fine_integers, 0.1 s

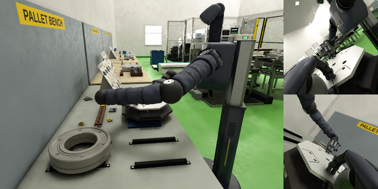R 360 139 107, 18 56 -81, 25 77 59, 22, tips 15 25 124, 23 62 124, 6 62 122, -10 43 56, -22 42 51. L 428 349 106, -18 -55 -82, 25 78 -58, 20, tips 15 -25 124, 22 -58 122, 6 -62 121, -10 -43 56, -22 -42 51. Base. Camera 81 1141 463, 34 -88 -32, -93 -36 0
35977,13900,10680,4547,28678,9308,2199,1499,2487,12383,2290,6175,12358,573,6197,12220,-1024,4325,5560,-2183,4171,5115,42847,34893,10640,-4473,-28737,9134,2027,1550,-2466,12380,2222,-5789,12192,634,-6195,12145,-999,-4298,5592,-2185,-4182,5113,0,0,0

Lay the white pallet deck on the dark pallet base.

36029,14093,10876,4465,28771,9094,698,1620,5855,10998,2179,5552,12160,570,6075,12322,-1050,4275,5561,-2137,4156,5148,42777,34502,10929,-4538,-28823,8979,559,1850,-5964,10979,2156,-5329,12024,599,-5420,11890,-1037,-4263,5576,-2124,-4102,5166,4,0,4
